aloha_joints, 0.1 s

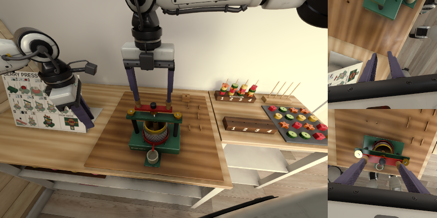R joints 123 17 -109 85 -58 85 79, 469 -59 287, 1 0 -100, -31 -95 0, 100. L joints 99 38 -92 93 -82 94 -25, 489 180 205, 0 0 -100, -98 -17 0, 31. Torso joints 378. Base. Head -14 45. Camera 148 -20 549, 69 -17 -71, -24 -97 0
[1.732, 0.660, -1.602, 1.625, -1.438, 1.633, -0.429, 0.24, 2.143, 0.295, -1.911, 1.478, -1.016, 1.485, 1.375, 0.78, 0.378, 0.000, 0.000, 0.000, -0.243, 0.785]

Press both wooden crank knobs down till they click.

[1.730, 0.655, -1.603, 1.615, -1.438, 1.633, -0.436, 0.24, 2.119, 0.293, -1.924, 1.488, -1.033, 1.459, 1.379, 0.78, 0.377, 0.000, 0.000, 0.000, -0.240, 0.785]
